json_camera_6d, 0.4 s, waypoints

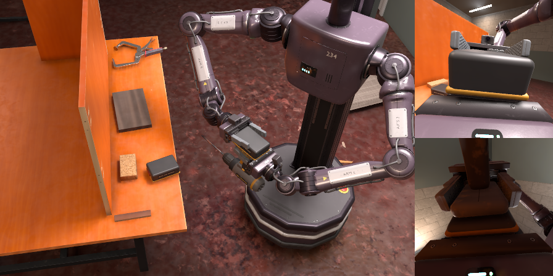R 161 4 1567, 67 43 -60, 74 -47 49, 74. L 131 28 1636, -66 -64 40, 74 -48 47, 62. Camera 1423, 1 -68 -73
{"right": {"position": [0.161, 0.004, 1.567], "rotation": [0.070, 0.771, 0.633, 0.739, -0.466, 0.486], "gripper": 0.074}, "left": {"position": [0.131, 0.028, 1.636], "rotation": [0.105, -0.605, -0.790, 0.742, -0.481, 0.467], "gripper": 0.062}}

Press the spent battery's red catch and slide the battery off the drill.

{"right": {"position": [0.170, -0.004, 1.549], "rotation": [0.084, 0.779, 0.621, 0.740, -0.466, 0.485], "gripper": 0.064}, "left": {"position": [0.127, 0.022, 1.638], "rotation": [0.090, -0.608, -0.789, 0.741, -0.488, 0.461], "gripper": 0.052}}
